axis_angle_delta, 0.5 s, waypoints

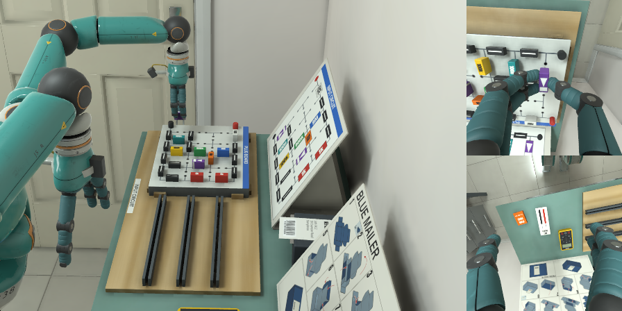R 372 -146 305, 0 0 -100, 0 100 0, 126, tips 0 -75 146, 12 74 147, -12 74 147. L 338 639 109, 2 -5 -100, -14 99 -5, 8, tips 0 12 144, 12 -13 146, -12 -13 146. Base. Camera 730 -906 931, -13 84 -52, 99 16 2

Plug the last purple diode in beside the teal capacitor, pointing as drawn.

right position: 0.0 0.0 0.0
left position: 0.1 0.0 -3.4; rotation: 0.33 -0.41 -0.85 1.4; gripper: 0.0; thumb: 0.0 -2.4 -1.3; index: 0.0 2.1 -1.0; middle: 0.0 2.1 -1.0
base: 0.0 0.0 0.0
